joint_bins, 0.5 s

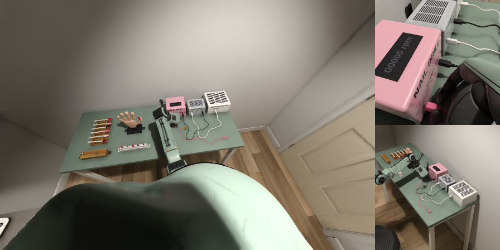R joints -46 21 82 -24 -83 115, 582 407 37, 25 52 -81, 52 -78 -34, 0, tips 23 41 128, 25 67 131, 8 55 75, -14 52 67. Torso joints 646. Base. Head 25 56. Camera 94 30 834, 51 24 -83, 43 -90 0

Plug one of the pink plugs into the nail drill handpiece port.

128 131 123 128 130 128 0 128 128 128 128 128 128 128 128 128 128 128 128 128 128 128 128 128 128
